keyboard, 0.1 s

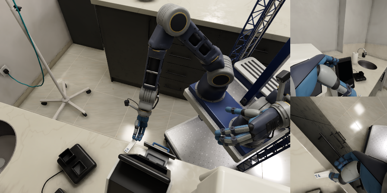R -34 824 344, -32 26 -91, 9 97 24, 23, tips 13 21 104, 17 57 106, 4 58 105, -10 58 102. L 214 429 225, -76 54 36, 52 19 83, 81, tips 13 10 103, 18 -89 104, 3 -89 105, -11 -90 102. Camera 1722, 1 82 57, 100 -2 0

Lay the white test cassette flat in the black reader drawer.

R> a2 s6 e2 x6 ring 0 -1 0
